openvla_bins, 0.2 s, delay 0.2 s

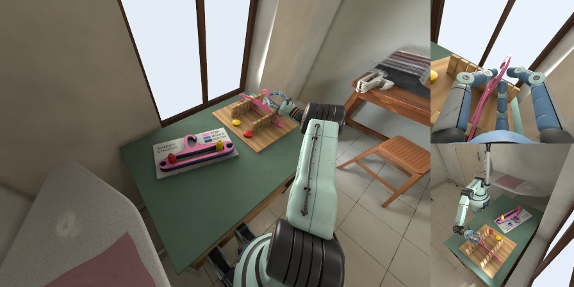R 312 -263 898, -67 -61 42, 74 -51 44, 20, tips 0 -18 147, 16 9 147, -16 9 147. Base. Camera 668, 0 -66 -75

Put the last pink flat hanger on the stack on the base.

128 128 128 128 128 128 18 128 132 128 124 126 128 131 126 128 128 128 128
